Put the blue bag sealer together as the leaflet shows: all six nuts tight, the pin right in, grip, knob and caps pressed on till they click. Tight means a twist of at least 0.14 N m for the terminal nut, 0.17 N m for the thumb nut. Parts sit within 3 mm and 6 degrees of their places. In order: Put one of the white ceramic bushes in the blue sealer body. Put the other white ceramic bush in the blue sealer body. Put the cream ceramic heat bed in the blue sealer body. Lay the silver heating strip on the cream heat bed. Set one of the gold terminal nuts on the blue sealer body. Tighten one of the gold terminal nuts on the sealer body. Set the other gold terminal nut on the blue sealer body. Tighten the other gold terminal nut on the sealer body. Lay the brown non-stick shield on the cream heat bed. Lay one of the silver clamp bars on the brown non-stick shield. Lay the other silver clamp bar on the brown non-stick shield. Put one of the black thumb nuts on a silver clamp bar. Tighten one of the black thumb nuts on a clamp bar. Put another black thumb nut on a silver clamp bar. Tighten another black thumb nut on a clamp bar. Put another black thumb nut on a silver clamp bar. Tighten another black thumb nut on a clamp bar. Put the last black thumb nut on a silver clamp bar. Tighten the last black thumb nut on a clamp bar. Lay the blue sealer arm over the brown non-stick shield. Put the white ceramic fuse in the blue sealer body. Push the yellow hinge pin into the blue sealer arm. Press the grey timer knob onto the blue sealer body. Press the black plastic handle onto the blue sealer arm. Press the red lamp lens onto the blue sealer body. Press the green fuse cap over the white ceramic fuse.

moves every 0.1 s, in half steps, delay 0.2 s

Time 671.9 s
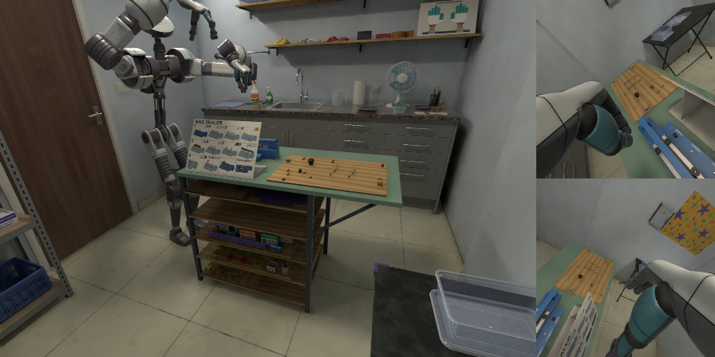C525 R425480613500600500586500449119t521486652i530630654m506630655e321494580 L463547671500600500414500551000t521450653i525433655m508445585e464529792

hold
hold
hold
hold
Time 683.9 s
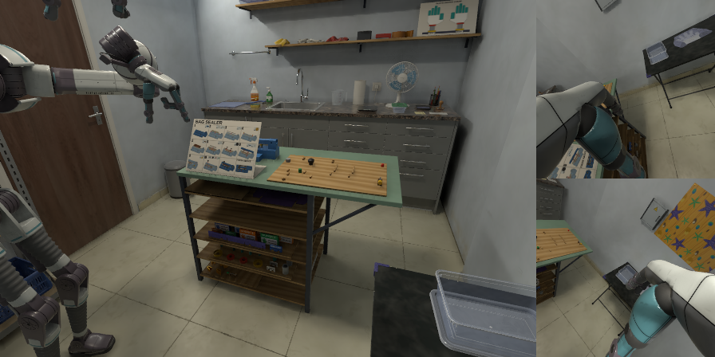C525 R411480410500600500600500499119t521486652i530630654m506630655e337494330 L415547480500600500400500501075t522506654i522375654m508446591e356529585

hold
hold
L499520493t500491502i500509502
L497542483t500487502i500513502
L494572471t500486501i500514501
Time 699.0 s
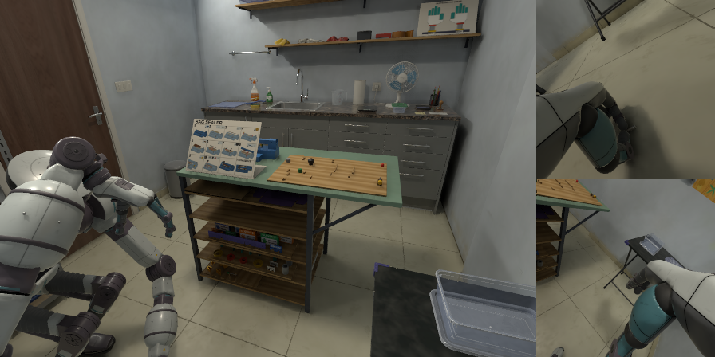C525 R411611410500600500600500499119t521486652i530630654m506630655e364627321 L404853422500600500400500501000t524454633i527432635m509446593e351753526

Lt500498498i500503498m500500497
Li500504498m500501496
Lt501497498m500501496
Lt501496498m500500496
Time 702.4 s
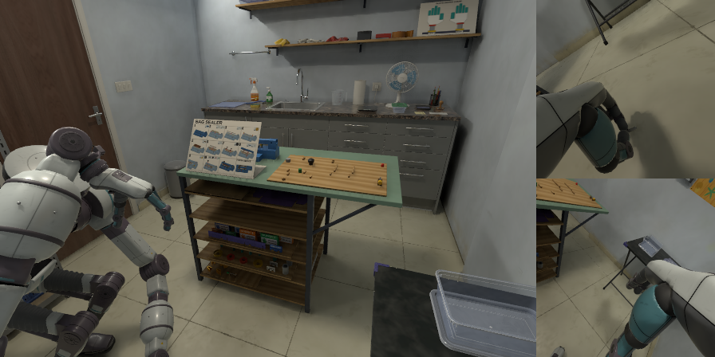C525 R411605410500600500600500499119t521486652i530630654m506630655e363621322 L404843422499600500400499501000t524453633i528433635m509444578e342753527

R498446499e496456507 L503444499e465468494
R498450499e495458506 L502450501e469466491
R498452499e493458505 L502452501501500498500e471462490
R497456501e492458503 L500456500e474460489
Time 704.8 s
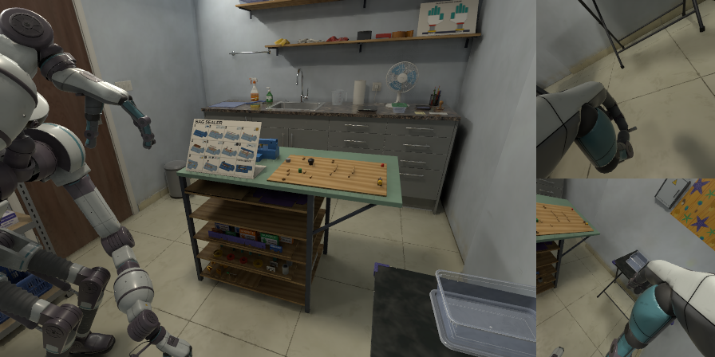C525 R410546410501600500600499499119t521486652i530630654m506630655e353565326 L405785422501600499400501501000t524453633i528433635m509444578e314700515

R500456500e495458502 L498458499e487460489
R500458500e495458502 L499458502e487462489
R500460500e495460502 L501458503501500503500e487462489
R502460501e495460502 L500460500e487462489
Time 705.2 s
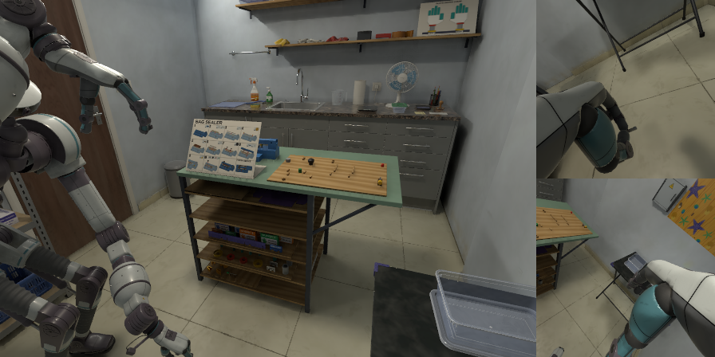C525 R410537410501600500600499499119t521486652i530630654m506630655e352556327 L405776422501600499400501501000t524453633i528433635m509444578e312691513

R502458501e496460503 L501458498e487462489
R500458500e496460503 L498458499e487462491
R500458500e496460503 L498458499e487462491
R500458500e496460503 L500458500e487462491
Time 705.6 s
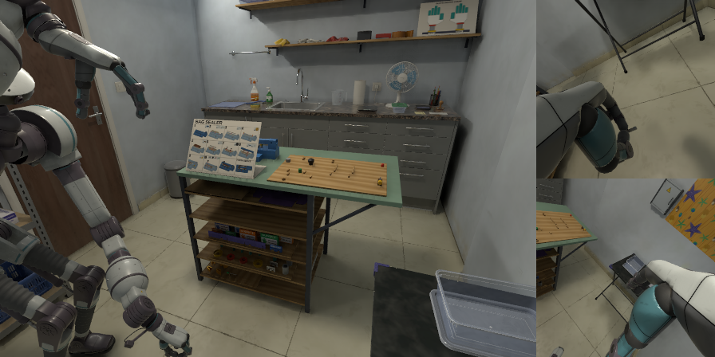C525 R410528410501600500600499499119t521486652i530630654m506630655e351548327 L405767422500600500400500502000t524453633i528433635m509444578e309683511

R500460500e496460503 L500460500e486462488
R500458500e496458503 L500460500e484462488
R502460501e495458502 L500458500e483462485
R502464501e495462502 L496464498e483460485
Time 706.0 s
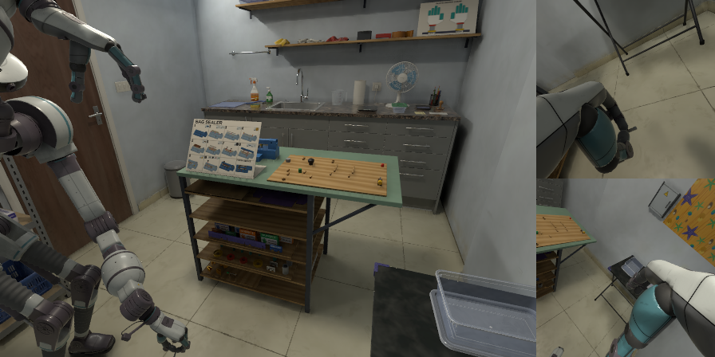C525 R410520410500600500600500499119t521486652i530630654m506630655e350539328 L405758422500600500400500501000t524453633i528433635m509444578e306675509

R500472500e492466498 L498472499e486458484
R500478500502500501500e494472499 L497480501e486468484
R501486498e497484501 L497486501e483482485
R503494499e501494503 L496494500e482494487
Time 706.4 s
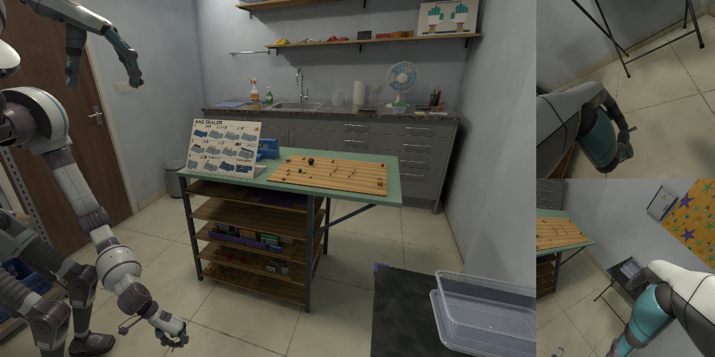C525 R411512410501600500600499499119t521486652i530630654m506630655e349531328 L404751422500600500400500502000t524453633i528433635m509444578e303666506

Le487500489
L500498500
hold
hold
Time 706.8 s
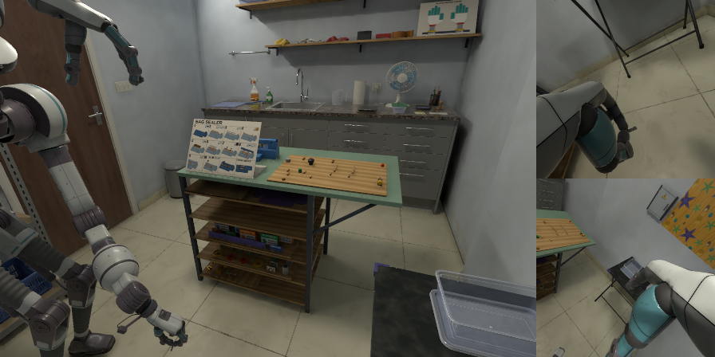C525 R411512410500600501600500499119t521486652i530630654m506630655e348529328 L404750422500600500400500502000t524453633i528433635m509444578e299664503

hold
L507480508504500500500e516498517
L516458517508502497500e534496539
L526434528513504497500e554490558
L530420535517504497500e552488552
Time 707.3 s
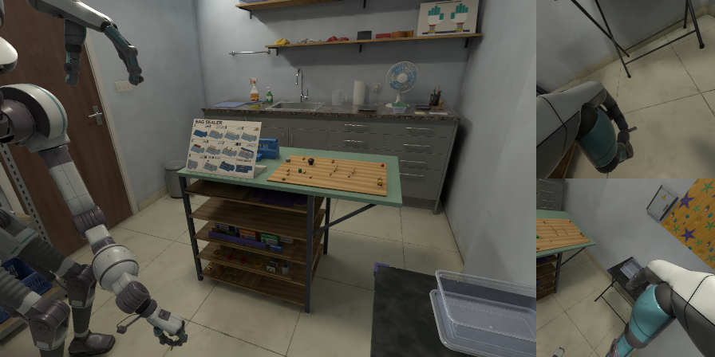C525 R411511410500600501600500499119t521486652i530630654m506630655e348529328 L404749423500600501400500501000t524453633i528433635m509444578e300664504

L536408540520504496500e543488539
L536404540521506497500e535488528
L535402542521506497500e534486526
L536402540521504497500e538486523
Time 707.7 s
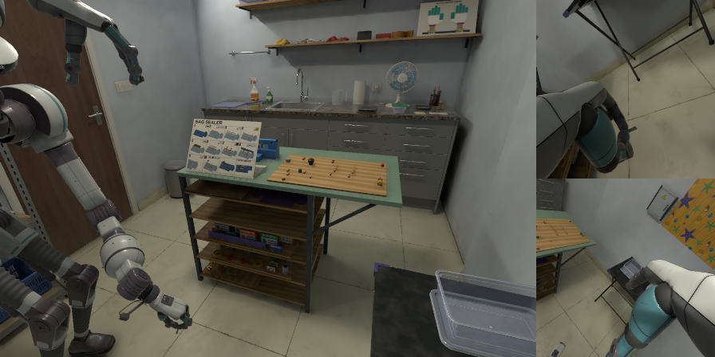C525 R411511411500600501600500499119t521486652i530630654m506630655e348529328 L410733430504599512400504504000t524453633i528433635m509444578e309662515

L535404542522504495500e540484522
L535404542522504495500e541482520
L535404542522506495500e544478519
L537404543524506496500e547478518
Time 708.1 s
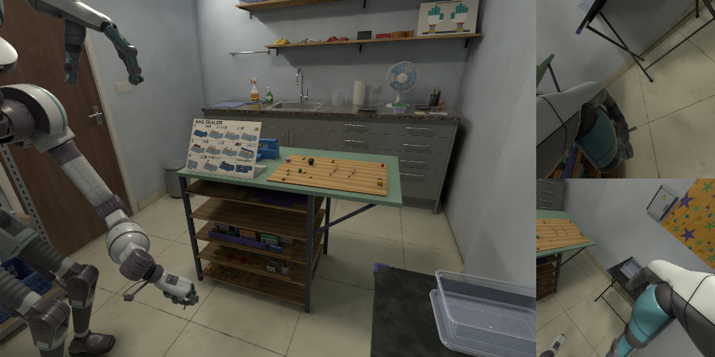C525 R411511410500600501600500499119t521486652i530630654m506630655e348529328 L417712440508596526401506509000t524453633i528433635m509444578e317659521

R500500500 L537404543521504497500e548476517
L535404542521504497500e547474518
L537402543522504495500e548470519
L535404542522504495500e548468519
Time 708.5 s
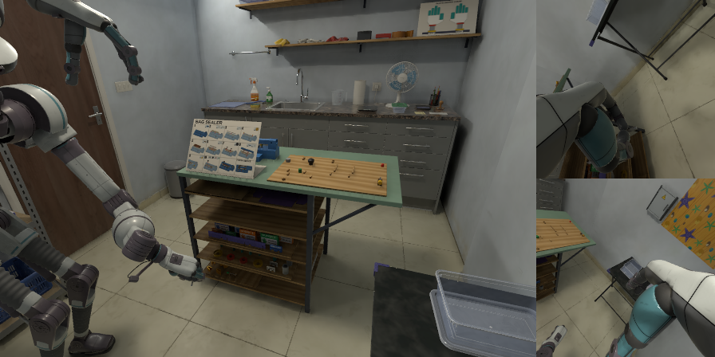C525 R411511410500600501600500499119t521486652i530630654m506630655e348529328 L425692449513591540401508514000t524453633i528433635m509444578e326655525

L537406543521504497500e550466520
L538408545521504497500e549464522
L539410548522504495500e548464526
L541412549522506495500e547462527
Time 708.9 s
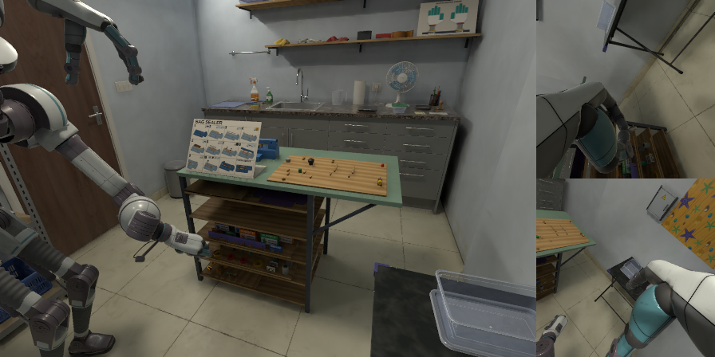C525 R411511410500600501600500499119t521486652i530630654m506630655e348529328 L432671459517583553402508519000t524453633i528433635m509444578e336648530

L543418552522506495500e545460531
L546420556521504494500e534466526
L550426562521504494500e527470527
L551432563520504496500e529466532
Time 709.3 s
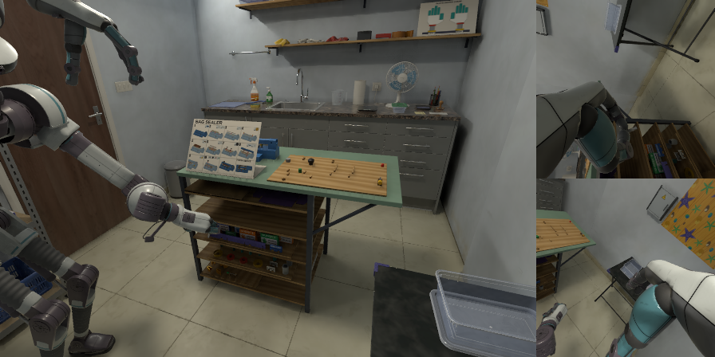C525 R411511410500600501600500499119t521486652i530630654m506630655e348529328 L441652470523573565403509525000t524453633i528433635m509444578e346640536

L554436567520504496500e532458540
L555440569521504494500e529458545
L559444571521506494500e525458548
L560450574518506495500e521460548
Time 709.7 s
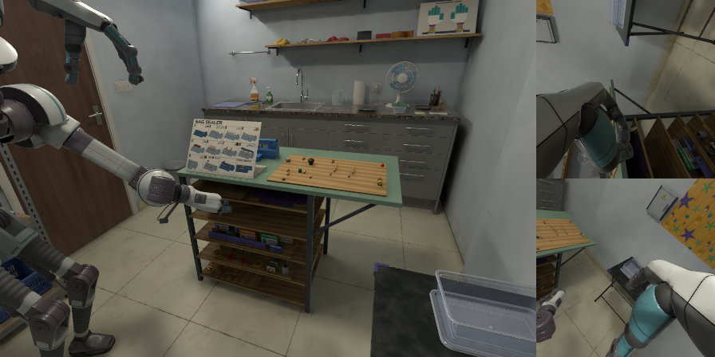C525 R411511410500600501600500499119t521486652i530630654m506630655e348529328 L452637484527562574405508529000t524453633i528433635m509444578e352633543

L562454577518504495500e518460549
L562460577518504495500e515462547
L563464580517506497500e511462546
L564468583515506496500e508464546
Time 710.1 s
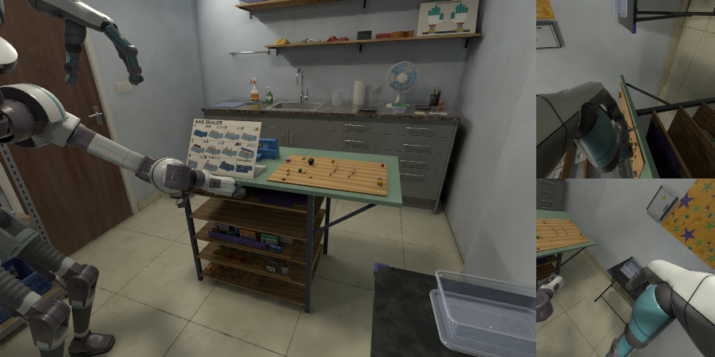C525 R411511410500600501600500499119t521486652i530630654m506630655e348529328 L466625500532550581406507533000t524453633i528433635m509444578e357624553

L566472584516506495500e507466544
R500500500499500502500 L567478582516506495500e507468539
L569476583515506496500e507464537
L566478584515506496500e506466532
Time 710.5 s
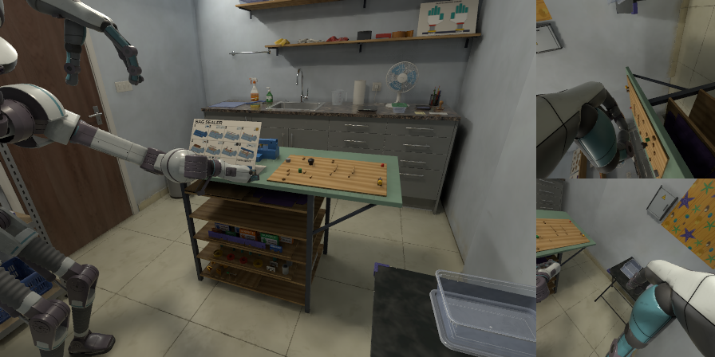C525 R411511410500600501600500499119t521486652i530630654m506630655e348529328 L480618518536538585407505537000t524453633i528433635m509444578e359616562

L566476584515504496500e507466530
L566478584515506496500e507468526
L568474584513506495500e508466524
L566476584513506495500e508466520
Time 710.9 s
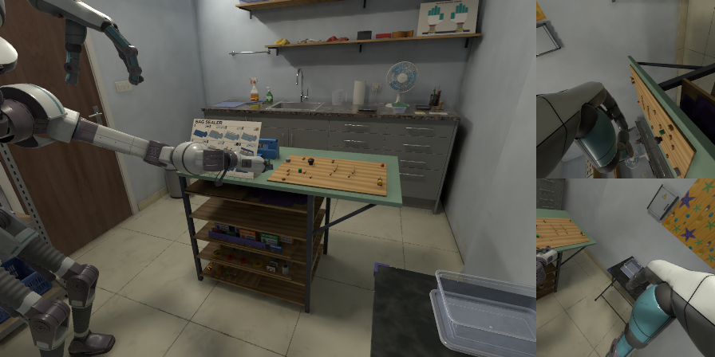C525 R411511410499600500600501499119t521486652i530630654m506630655e349529328 L494612535539527588408503539000t524453633i528433635m509444578e362608568

L562480577515506496500e508470515
L558480573515506496500e510472512
L544486555511506496500
L529490536505504498500
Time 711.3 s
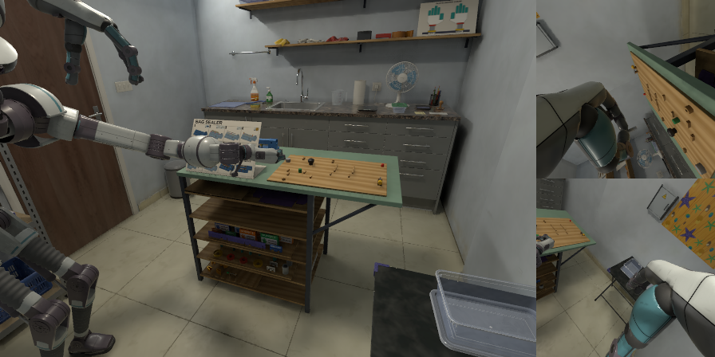C525 R411511410499600500600501499119t521486652i530630654m506630655e349529328 L509606553542516589409501542000t524453633i528433635m509444578e364601572

L514496516
hold
hold
hold
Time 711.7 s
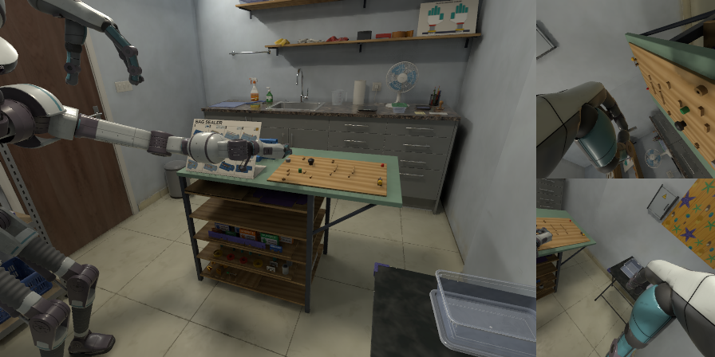C525 R411511410499600500600501499119t521486652i530630654m506630655e349529328 L516603562544511589410500544000t524453633i528433635m509444578e365598572

L500518500
L500538500
L499556497
L499562497501502498500
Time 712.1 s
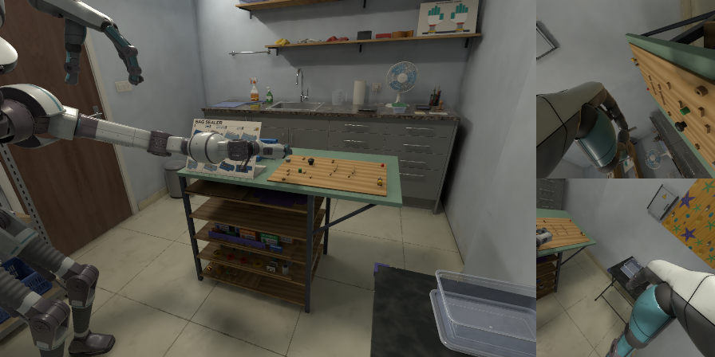C525 R411511410499600500600501499119t521486652i530630654m506630655e349529328 L516604562544511589410500544000t524453633i528433635m509444578e365598572

L499566497
L499568497e498518486
L499566497
L499564497
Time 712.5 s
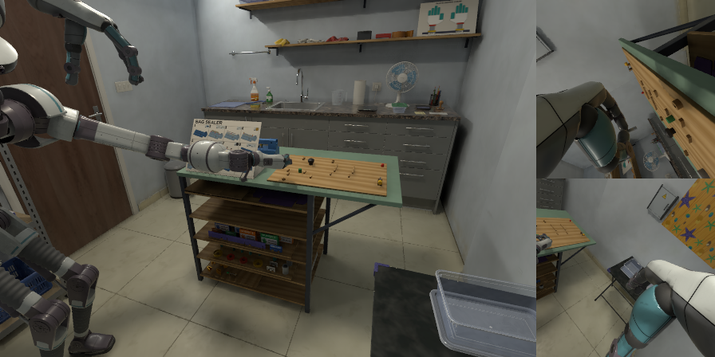C525 R411511410499600500600501499119t521486652i530630654m506630655e349529328 L516618562544510589411500545000t524453633i528433635m509444578e364604570

L498556499
L500538500
L501518498
hold
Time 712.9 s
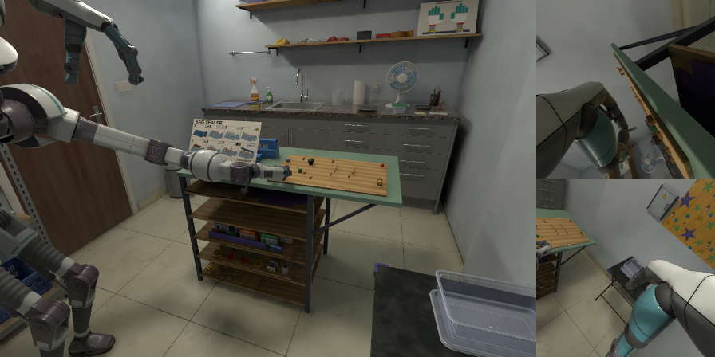C525 R411511410499600500600501499119t521486652i530630654m506630655e349529328 L516631561544510589411500545000t524453633i528433635m509444578e363608566

hold
hold
hold
L497506501500500496500
L497510501500500491500
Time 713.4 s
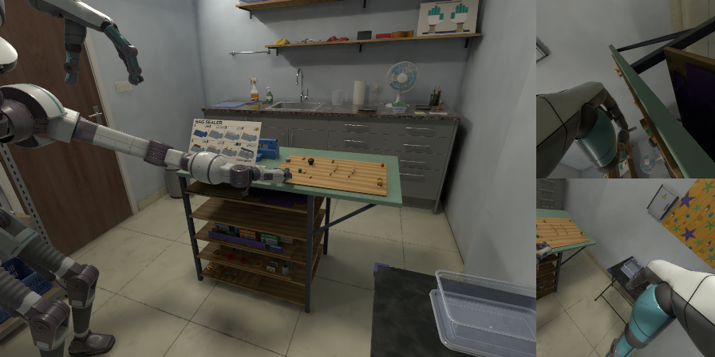C525 R411511410499600500600501499119t521486652i530630654m506630655e349529328 L516633561545510589411500545000t524453633i528433635m509444578e363608565

L497512501498500490500
L498508499498500490500
L499504502501500494500
hold
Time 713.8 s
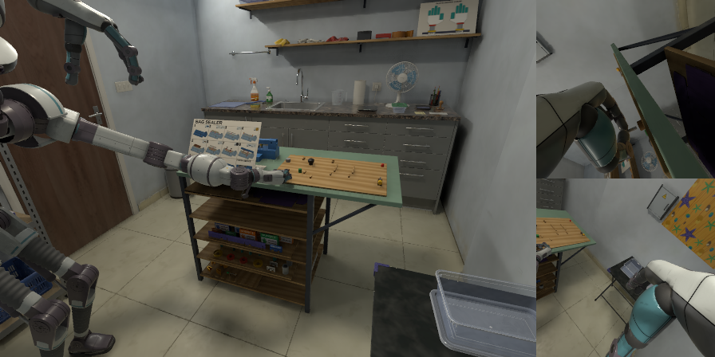C525 R411511410499600500600501499119t521486652i530630654m506630655e349529328 L515635561545509589411505545000t524453633i528433635m509444578e362610565

hold
L500500500
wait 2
L500502500
hold
L500504500
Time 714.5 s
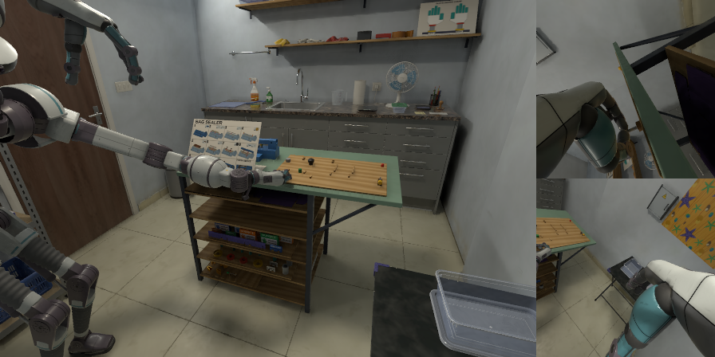C525 R411511410499600500600501499119t521486652i530630654m506630655e349529328 L515635561545507589411507545000t524453633i528433635m509444578e362611564

hold
L500502500
L500502500
hold
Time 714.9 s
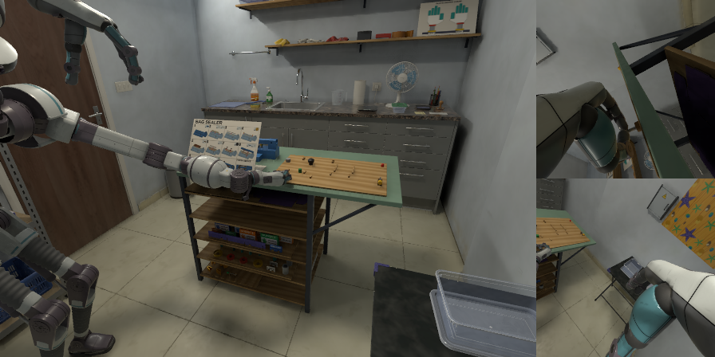C525 R411511410499600500600501499119t521486652i530630654m506630655e349529328 L515636561545507589411507545000t524453633i528433635m509444578e362611564

L500504500
hold
L500504500
hold
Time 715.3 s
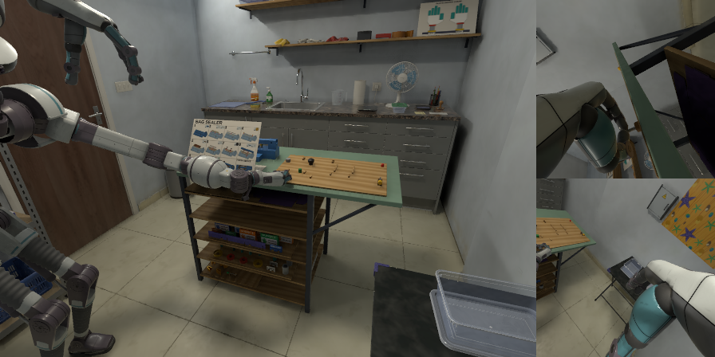C525 R411511410499600500600501499119t521486652i530630654m506630655e349529328 L515636561545507589411507545000t524453633i528433635m509444578e362611564

L498502499
L500502500
L500504500
hold
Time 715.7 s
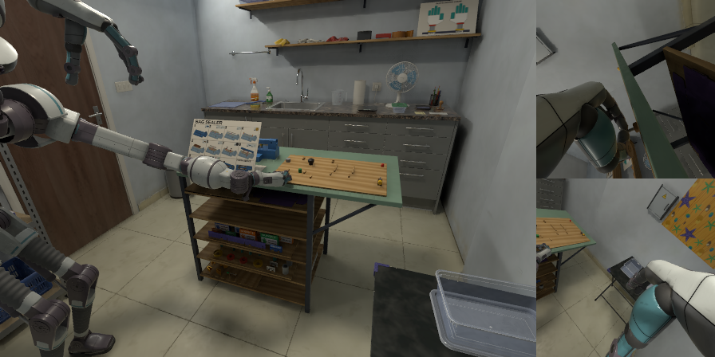C525 R411511410499600500600501499119t521486652i530630654m506630655e349529328 L515637561545507589411507545000t524453633i528433635m509444578e362611564

L500504500
L500504500
L500504500
L500504500
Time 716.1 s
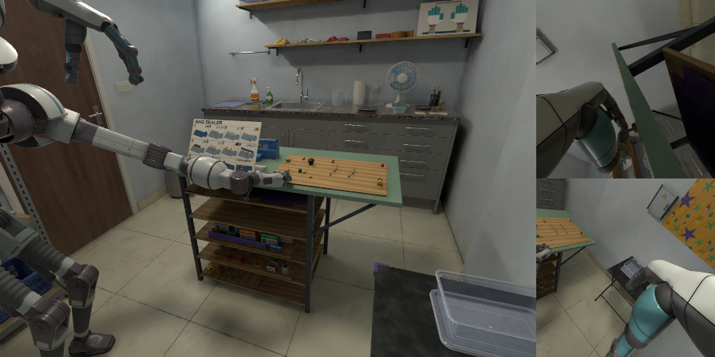C525 R411511410499600500600501499119t521486652i530630654m506630655e349529328 L515637561545507589411507545000t524453633i528433635m509444578e362611564

L500504500
hold
Lt500498500i501505497
L500500500
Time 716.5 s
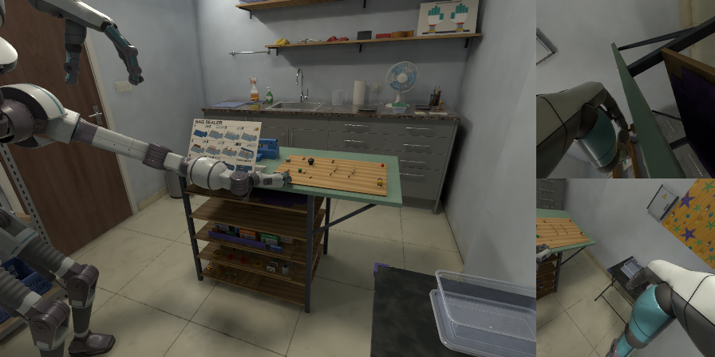C525 R411511410499600500600501499119t521486652i530630654m506630655e349529328 L515638561545507589411507545000t524453633i528433635m509444578e362611563

hold
hold
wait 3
Lt500499500i501503498
Li500501500
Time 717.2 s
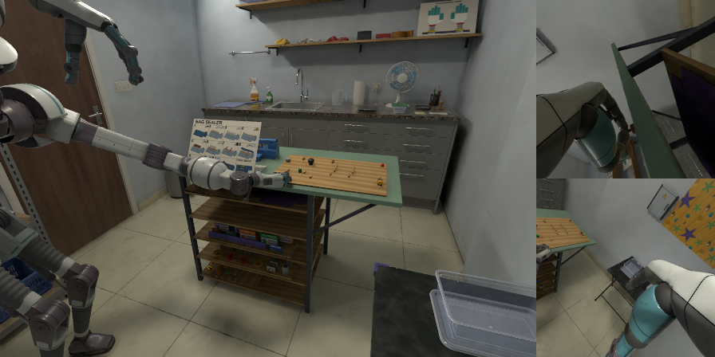C525 R411511410499600500600501499119t521486652i530630654m506630655e349529328 L515638561545507589411507545000t524453633i528433635m509444578e362611563

Lt500501500i500499500
hold
Lt500502500i500499500
Lt500502500i500498500m500500501
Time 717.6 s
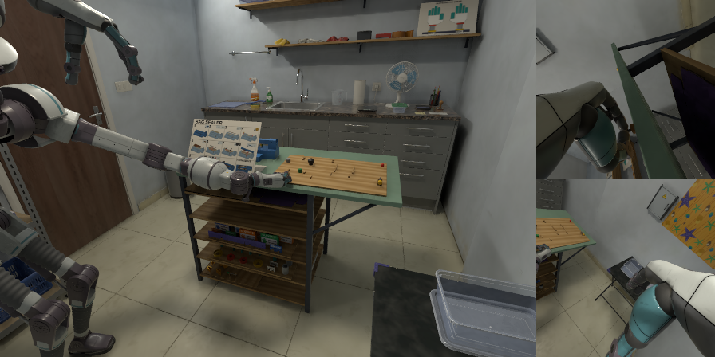C525 R411511410499600500600501499119t521486652i530630654m506630655e349529328 L515638561545507589411507545000t524453633i528433635m509444578e362611563

Lt500505500i499493500m500501506
Lt500507500i498491500m500502509
Li499493500m500502509
Lt500503500m500500507
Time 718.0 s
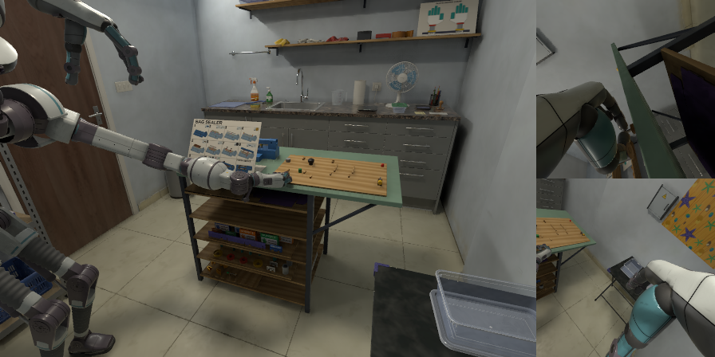C525 R411511410499600500600501499119t521486652i530630654m506630655e349529328 L515638561545507589411507545000t524456633i528429635m509445580e362611563

Li500499500m500499505
hold
hold
Lm500500501
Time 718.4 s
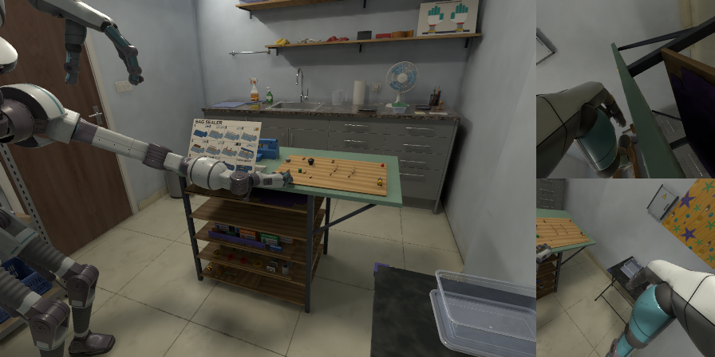C525 R411511410499600500600501499119t521486652i530630654m506630655e349529328 L515638561545507589411507545007t524461633i526423635m509446591e362611563

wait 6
L498484495
L495466488498500499500
L489442481495498502500
L486426475491498505500
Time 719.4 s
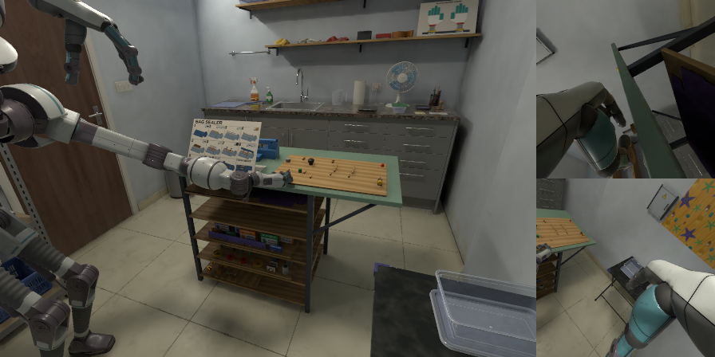C525 R411511410499600500600501499119t521486652i530630654m506630655e349529328 L515637561545507589411507545007t524462633i526422635m509446593e362611564

L484402465486498506500e505474522
L481388457481498506500e511468519
L478380454480498508500e516464512
L478386454479498510500e521464503
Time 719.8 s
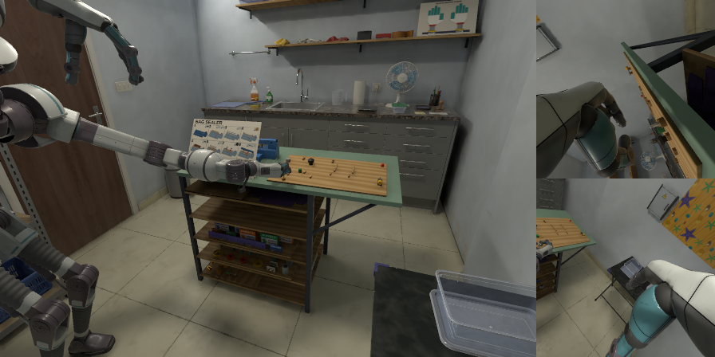C525 R411511410499600500600501499119t521486652i530630654m506630655e349529328 L512622556544514588410507544007t524462633i526422635m509446593e362608568

L481390457480496508500e523462494
L483404463483496507500e523466489
L487430471487498505500e519474489
L493456483491498505500
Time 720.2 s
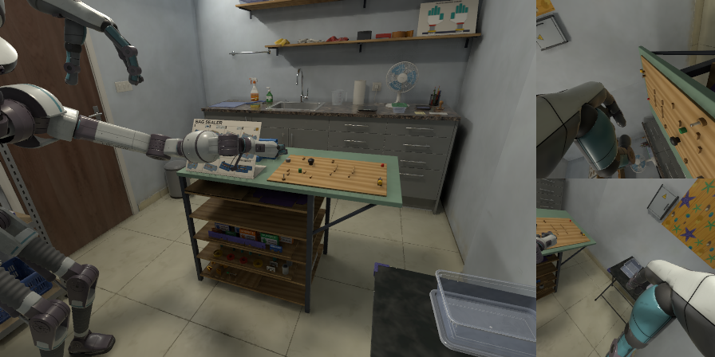C525 R411511410499600500600501499119t521486652i530630654m506630655e349529328 L507598546543529586410508542007t524462633i526422635m509446593e365601570

L496478494
L499492497
hold
hold
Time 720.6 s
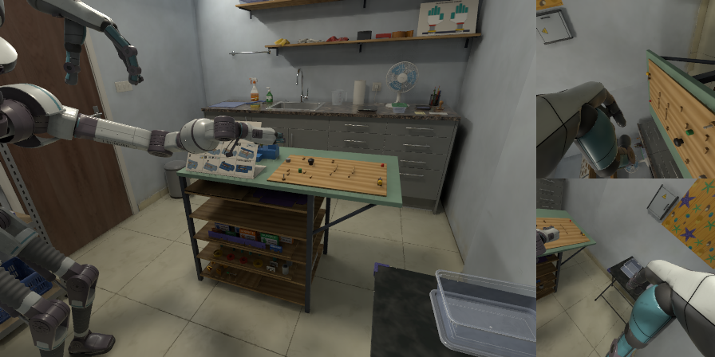C525 R411511410499600500600501499119t521486652i530630654m506630655e349529328 L505588541541536584409508541007t524462633i526422635m509446593e368597568

hold
L499496497498500499500
L498490490492502498500e502492505
L495478478486504497500e505480509
L493466465481504497500e508470511
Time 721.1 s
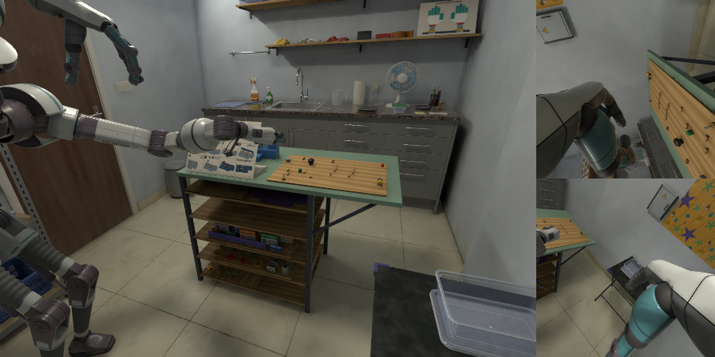C525 R411511410499600500600501499119t521486652i530630654m506630655e349529328 L505587541541537583409509541007t524462633i526422635m509446593e368597568

L487456454475506497500e511462514
L479450443468508498500e509456518
L471440432462510499500e509446522
L460436422459510502500e511434523
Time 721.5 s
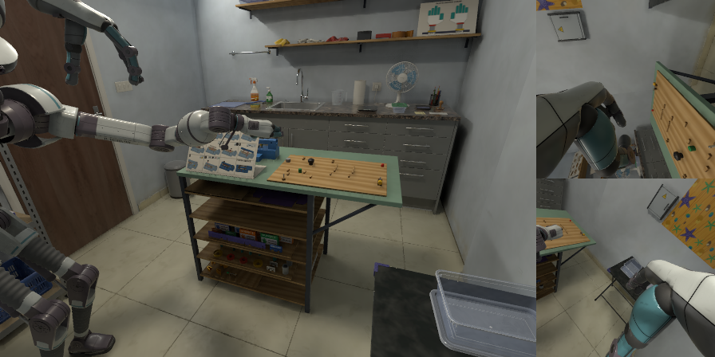C525 R411511410499600500600501499119t521486652i530630654m506630655e349529328 L503580532545548575411518542007t524462633i526422635m509446593e370591570

L449438417455510505500e507432526
L436436413454510508500e505428527
L421442412454510513500e500426531
L409446413456510516500e498422532
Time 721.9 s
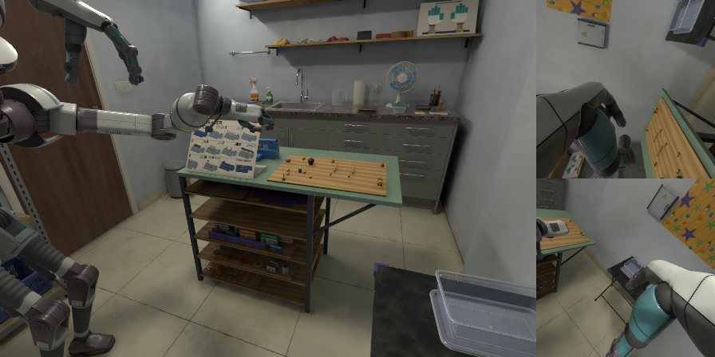C525 R411511410499600500600501499119t521486652i530630654m506630655e349529328 L493568514549568554414529542007t524462633i526422635m509446593e372578575

L400454418458508522500e497418530
L389460426461506525500e492420530
L382468436465504530500e488424530
L378476445469502532500e485428526
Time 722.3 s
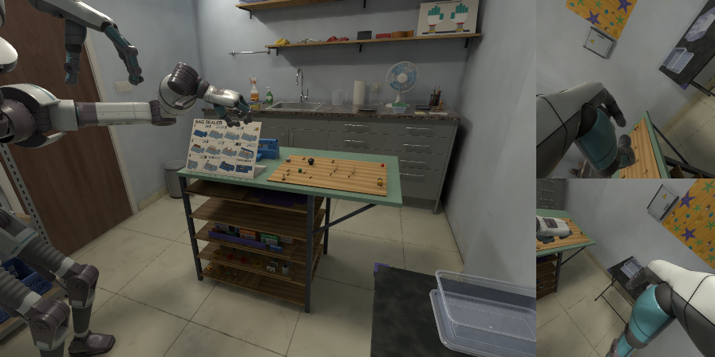C525 R411511410499600500600501499119t521486652i530630654m506630655e349529328 L473558495542586528413531538007t524462633i526422635m509446593e372562581

L380486454475500532500e482430527
L386490464480498532500e485440522
L394496475483496530500e483448521
L404496482487494527500e481450520
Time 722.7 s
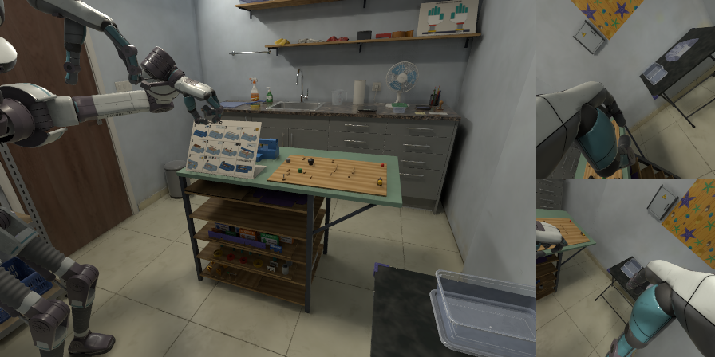C525 R411511410499600500600501499119t521486652i530630654m506630655e348528328 L446555484524597509408520534007t524462633i526422635m509446593e368547587

L417498488490494524500e484456514
L432500493494496522500e488468512
L451504496496498518500e492480507
L470500497497498512500e496490505
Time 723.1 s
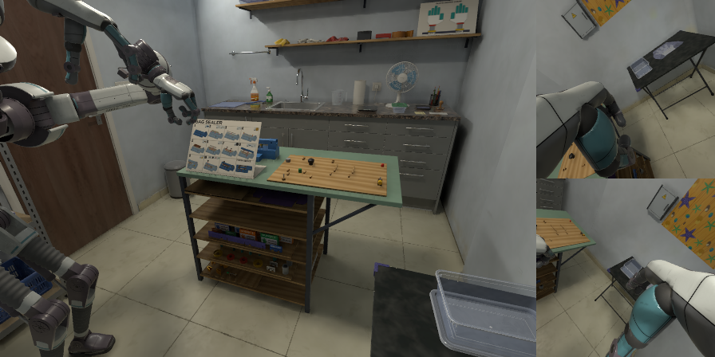C525 R411511410499600500600501499119t521486652i530630654m506630655e348528328 L426555480507600502404506529007t524462633i526422635m509446593e365536592

L487500500e498492499
L496500500
hold
hold
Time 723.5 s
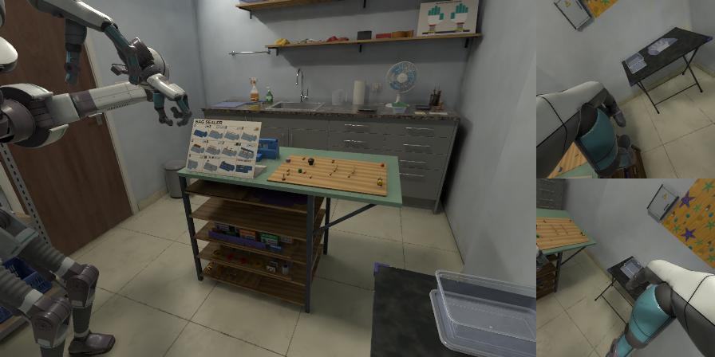C525 R411511410499600500600501499119t521486652i530630654m506630655e349529328 L420555479500600500404500528007t524462633i526422635m509446593e363534593

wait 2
B500503500
B500506500
B501509500
B501511500
